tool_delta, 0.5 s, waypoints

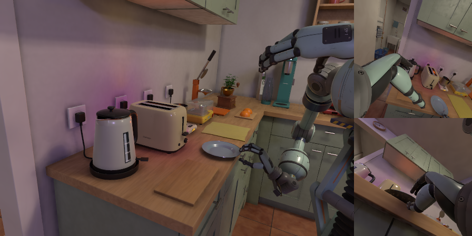R 312 432 926, -88 8 47, -6 -100 4, 29, tips 16 27 124, 21 69 125, 4 72 125, -13 73 122. L 247 16 507, -1 56 83, 99 13 -7, 96, tips 15 12 123, 21 -106 124, 4 -106 125, -13 -107 122. Camera 446, 2 29 96, 100 -6 0

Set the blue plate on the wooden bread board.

R499513511500500500494t500502501i500496500m500494500r500491500
